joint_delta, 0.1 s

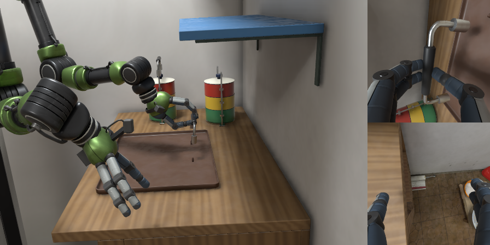R joints 61 -2 109 44 -107 39, 390 -537 119, 53 -30 -79, -22 -95 21, 126, tips 0 -75 146, 12 74 147, -12 74 147. L joints -39 9 90 -11 -80 30, 587 -85 113, 87 -14 -46, -46 7 -89, 10, tips 0 12 144, 12 -15 146, -12 -15 147. Torso joints 683. Base. Camera 393 -1177 467, 14 94 -31, 98 -17 -5

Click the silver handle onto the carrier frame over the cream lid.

Ri500500500m500500500 L559493568519458432490t500465477i500532483m500532483 B500500500
